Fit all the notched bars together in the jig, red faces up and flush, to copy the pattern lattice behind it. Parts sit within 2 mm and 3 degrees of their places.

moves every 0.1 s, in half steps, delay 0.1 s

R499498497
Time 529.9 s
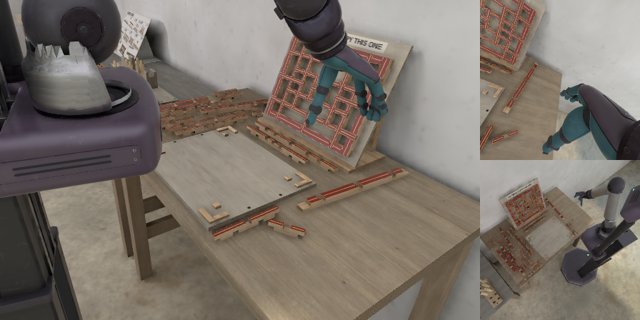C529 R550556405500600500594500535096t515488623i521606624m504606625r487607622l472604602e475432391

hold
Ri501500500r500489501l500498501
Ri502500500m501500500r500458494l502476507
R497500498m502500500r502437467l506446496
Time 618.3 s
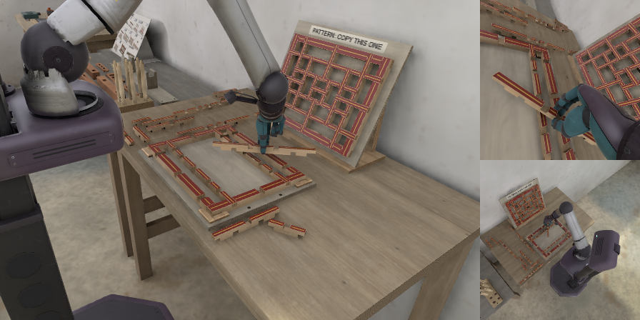C529 R521615478501600494499506600009t515531625i524555625m507555625r490542557l478542551e480486458

R457502390490422501500
R460504394491424499500
R461508399491430499500
R468512415494448499500
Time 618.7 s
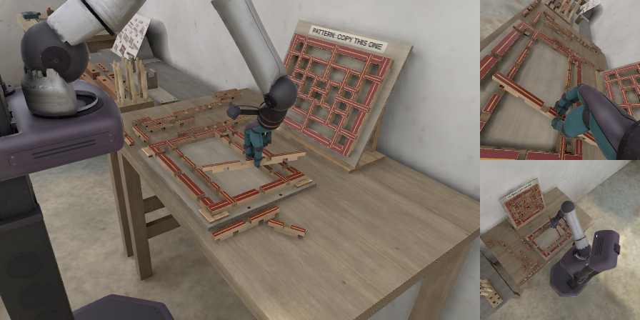C529 R515616463505599490462511592009t515531625i524555625m507555625r490542556l478542551e481487455

R475514435494466499500
R485512459
R490508481497492501500
hold
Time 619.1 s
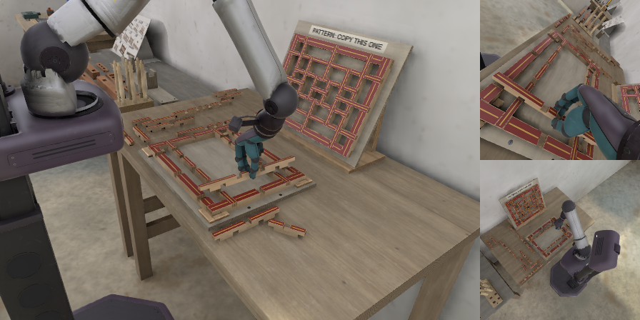C529 R511618452508599488444514582009t515531625i524555625m507555625r490542556l478542551e483488453

hold
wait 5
R499500497
R498502499
R497508501499498497500
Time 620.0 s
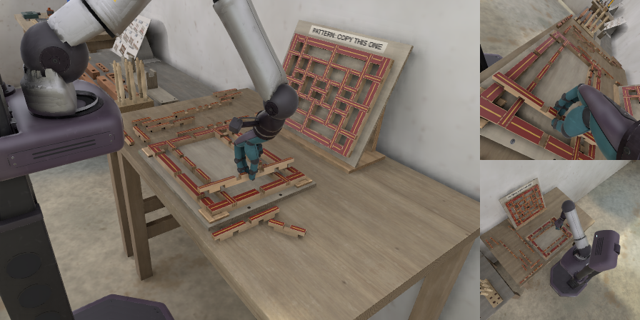C529 R511618452507599488444514582009t515531625i524555625m507555625r490542556l478542551e483489453

R495516504500498496500
R495520504500498496500
R496520502499498497500
R498516499
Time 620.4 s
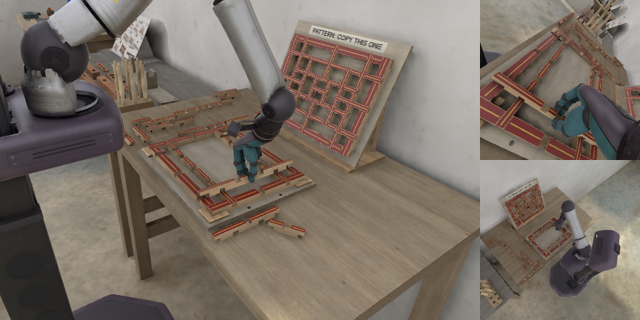C529 R511622453510599488443515581009t515531625i524555625m507555625r490542556l478542551e484490454

R497514501
hold
R496504502
R495502504
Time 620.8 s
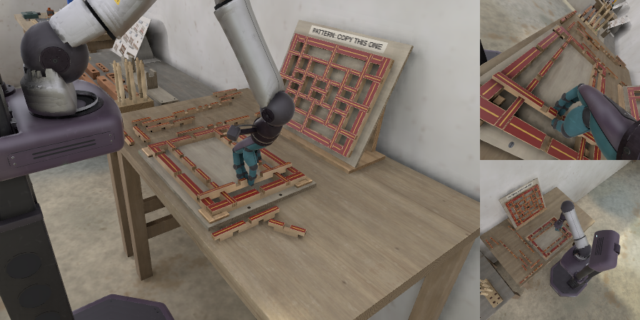C529 R511623453510599488443516581009t515531625i524555625m507555625r490542556l478542551e485491454

R494502506502500501500
R497500501512500507500
R500500496522500515500e532522456
R502504492525500517500
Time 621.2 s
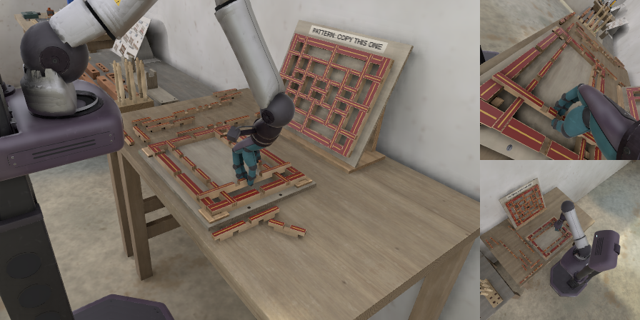C529 R510624454508599491443512581009t515531625i524555625m507555625r490542556l478542551e485492454

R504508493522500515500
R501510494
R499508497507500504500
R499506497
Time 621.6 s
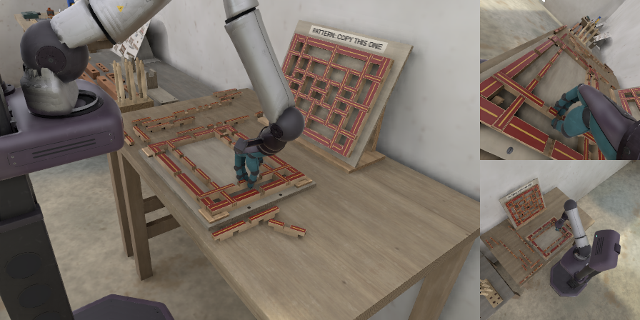C529 R511625453500600502442498582009t515531625i524555625m507555625r490542556l478542551e491497447

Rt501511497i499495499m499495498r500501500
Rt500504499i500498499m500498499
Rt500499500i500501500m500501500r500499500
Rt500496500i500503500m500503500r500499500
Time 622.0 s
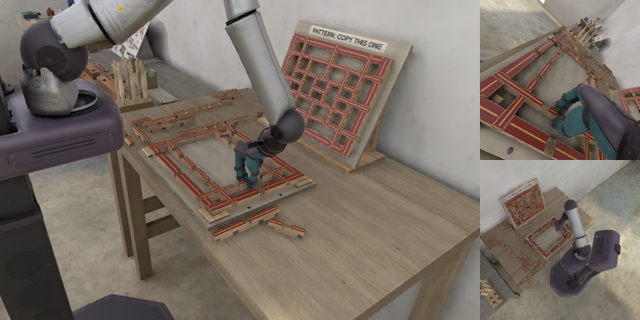C529 R511625453500600503442498582010t515531624i524557626m507557626r490542556l478542551e491497446

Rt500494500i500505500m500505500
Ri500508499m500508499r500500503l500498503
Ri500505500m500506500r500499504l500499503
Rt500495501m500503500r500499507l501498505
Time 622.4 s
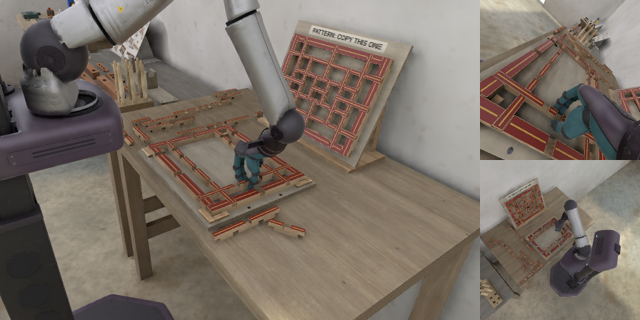C529 R511625453500600503442498582020t515529624i524564625m507564625r490541559l478541553e491497446

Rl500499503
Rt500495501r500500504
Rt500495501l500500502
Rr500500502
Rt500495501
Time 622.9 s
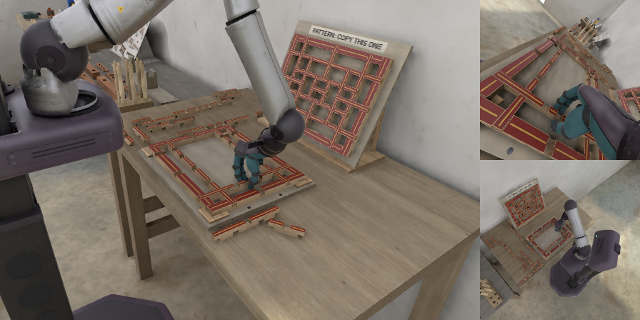C529 R511625453500600503442498582021t515528624i524564626m507565625r490541565l478540557e491497446

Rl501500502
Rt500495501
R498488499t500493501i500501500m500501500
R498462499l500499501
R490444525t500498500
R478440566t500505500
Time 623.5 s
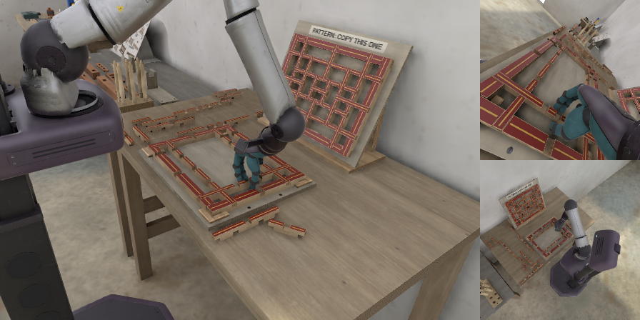C529 R511622453500600503443498582028t515521625i524565626m507565625r490540566l479539560e489494447

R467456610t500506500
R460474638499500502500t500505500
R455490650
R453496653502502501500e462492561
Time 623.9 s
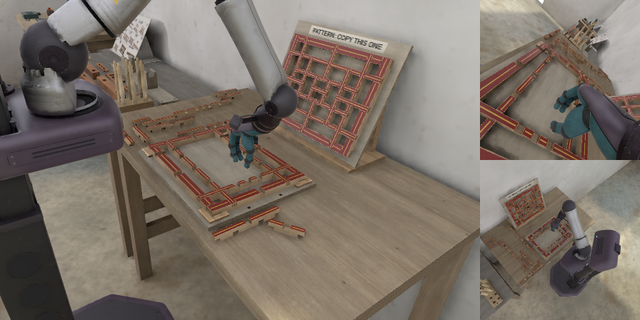C529 R506616471499600502442498582023t515527625i524565626m507566625r490540566l479539560e481488457

R453498653502502501500e464498558
R453498653e464502558
R453498653e464508562
R452498655502502501500e465512565
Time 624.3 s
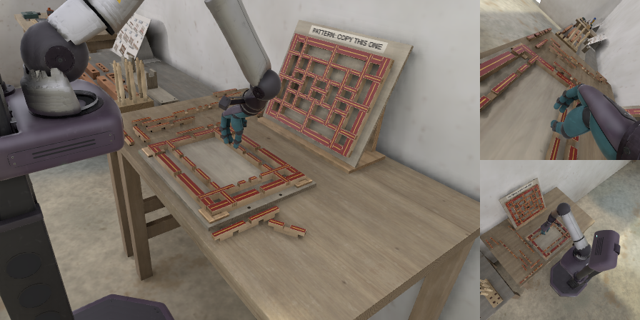C529 R499615494499600502443497582022t515528625i524565626m507566625r490540566l479539560e477488464

R452500655e465518565
R455500654e463522564
R455502650
R458506642502502501500
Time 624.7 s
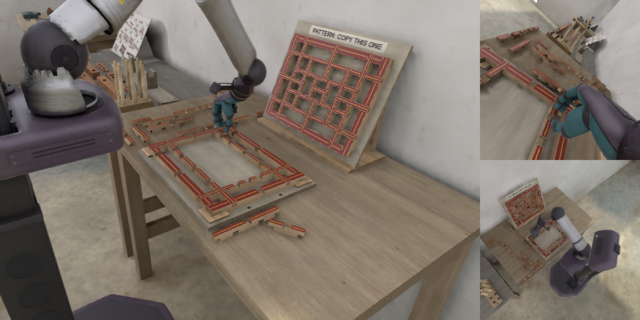C529 R491616524498600502444497583022t515528625i524565626m507566625r490540566l479539560e469492478

R462514621
R470520591
R480520558
R491512527
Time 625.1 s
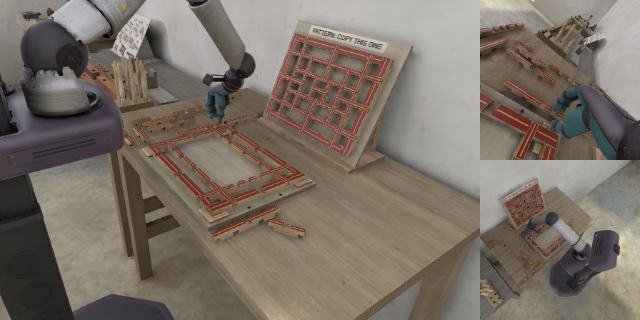C529 R485618544497600503444496583022t515528625i524565626m507566625r490540566l479539560e465498487

R497506510
hold
hold
hold
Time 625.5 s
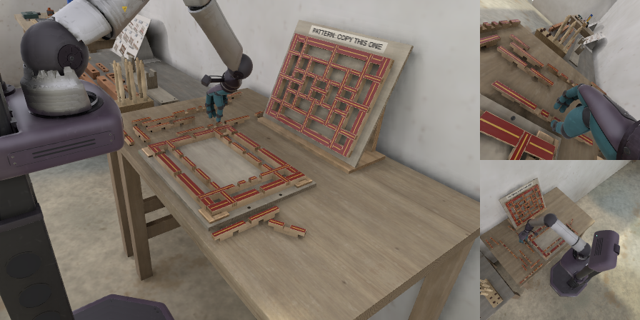C529 R484620546497600503444496583022t515528625i524565626m507566625r490540566l479539560e465499488

R498518496
R495534497501500498500
R495544497
R498542496
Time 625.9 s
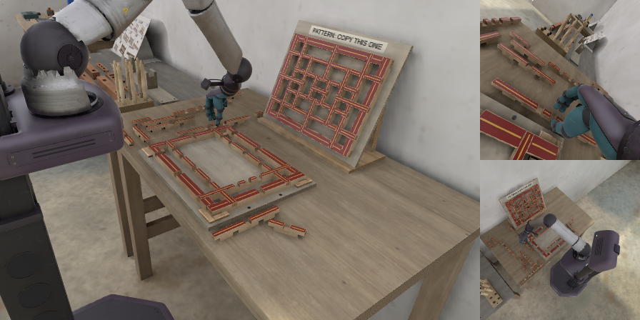C529 R484624546498600503444496583022t515528625i524565626m507566625r490540566l479539560e466502488

R499532497
R499524497
hold
Rt500506500i499494500m500495500
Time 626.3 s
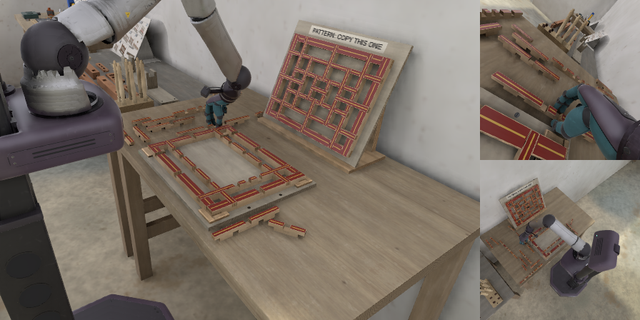C529 R484628546498600503444496583021t515529625i524565626m507566625r490540566l479539560e467505489

R499508497
Rt500506500i500493500m500495500
Rt499507500i500493500m500495500
Rt499508499i500493499m500495500
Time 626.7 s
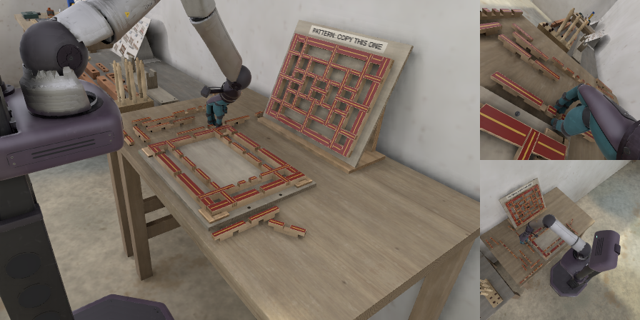C529 R484628546499600503445497583012t516531626i524558626m507559625r490540566l479539560e467505489

Rt499503499i500499499m500494500
Rt499509498i499496499m499498499
Rt500514496i499493498m499497498r500500499l500501498
Rt500519494i498491497m499496497r500500497l501500497
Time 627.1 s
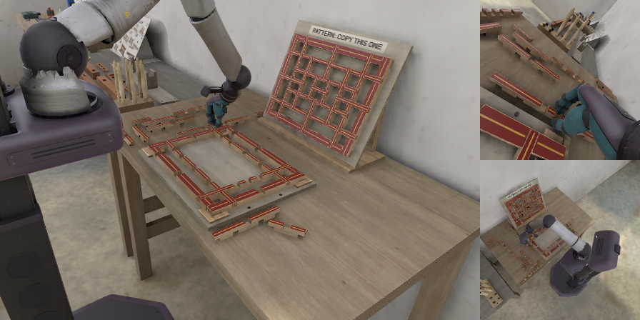C529 R484628546499600503444497583010t516531626i524556626m506557626r490540566l479539559e467505490

Rt500520494m500494497l501500497
R497504498r500500497l501501497
R497480498r500500497l501500497
R495452493503498502500r500500497l500500498e497462482
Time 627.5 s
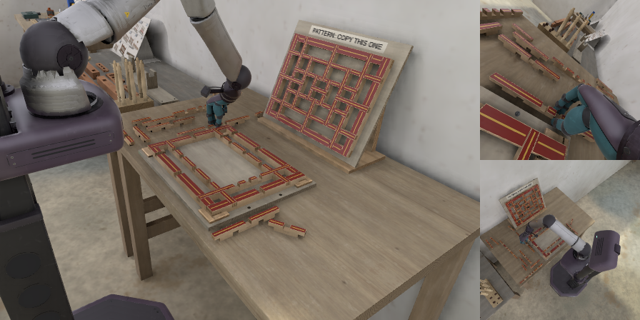C529 R484628546499600503444497583009t515533625i524556626m507557625r490540562l479540555e467505489

R489428459507498504500i498491497r500500497l500500498e503434458
R482420416509500508500
R473442374513500510500t502518495r500501497l500501498
R468468350515500511500
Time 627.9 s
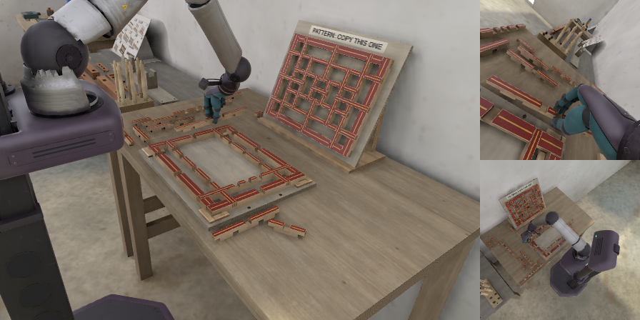C529 R481617536495600507444491583009t515533625i524556626m507558625r490541559l479540553e468493480

R465492344515498511500
R466504351515498511500r499501499l500501499
R472512380511498509500
R479516412509500508500
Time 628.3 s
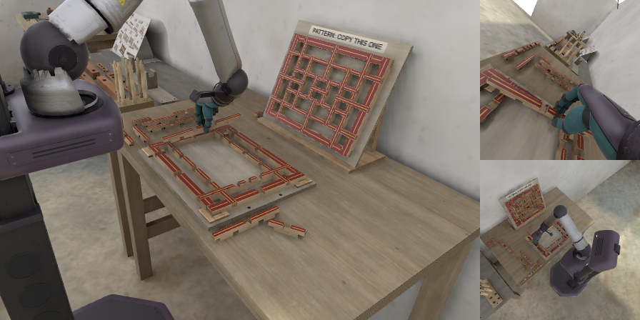C529 R476616512490598516444481581009t515533626i524556626m507558625r490542557l478541552e475488467

R488514449t503518494r500501499l500501499
R494510474
hold
hold
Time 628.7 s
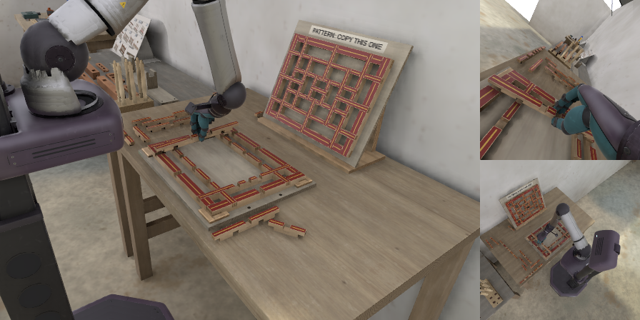C529 R474618505488598518445478581009t516533626i524557626m507558625r490543556l478542551e478489464

hold
R498500499
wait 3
R501506503496504502500
R501512505495508504500
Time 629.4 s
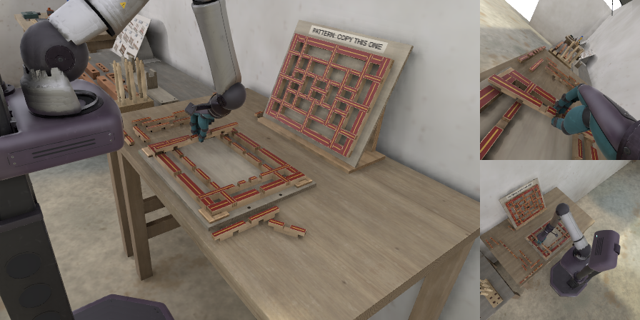C529 R474619506488598518445479581009t516533626i524557626m507558625r490543556l478542551e478490465

R501518505
R502518501
R501516498
R500512496
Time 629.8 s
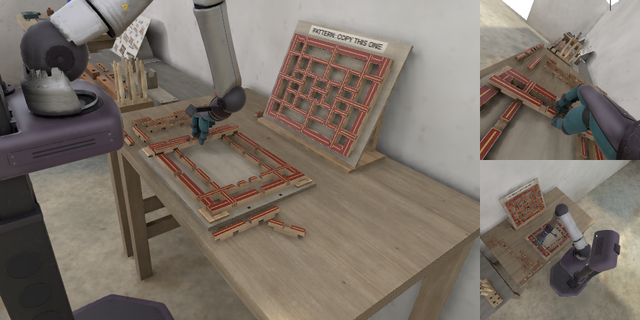C529 R475622506487598516448479583009t516533626i524557626m507558625r490543556l478542551e480492466

R500508496
R501504494
R502502492
R502502492497500498500
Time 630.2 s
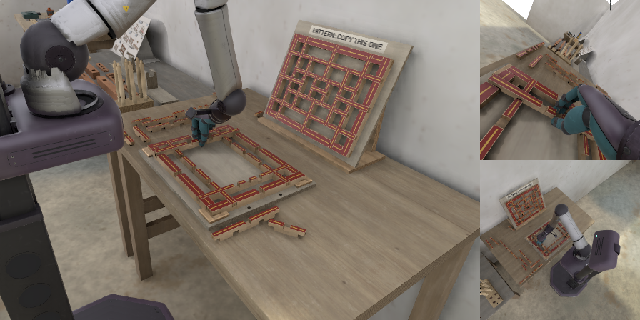C529 R475623506487598516448479583009t516533625i524557626m507558625r490543556l478542551e480493466

R499500497488500493500
R496502502478500485500
R495504504475500483500
R495508504478500485500
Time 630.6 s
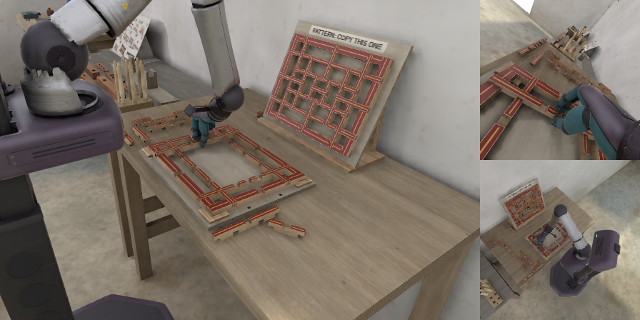C529 R475624506493599507447490584009t516534625i524557626m507558626r490543556l478542551e476491470

R497508501487500490500
R498508499
hold
R498502499t502513496i499492497m499494497
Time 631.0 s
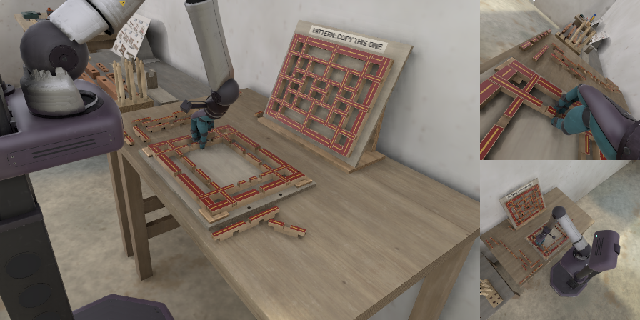C529 R475625506497600501447497585009t516533625i524557626m507558626r490543556l478542551e473490472

Rt501504499i500497499m500498499
Rt500499500i500501500m500501500
Rt500497500i500504500m500504500
Rt500496500i500505500m500506500
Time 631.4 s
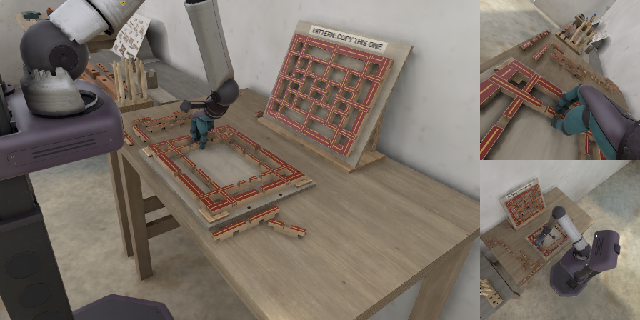C529 R475625506497600501447498585011t516532626i525558626m507559625r490543556l478542551e473490472

Rt500495499i499508499m500506500r500500503l500498503
Ri499505499m500503500r500499504l501497505
Rt499497499r500498507l500499503
Ri500499500r500499504l501499505
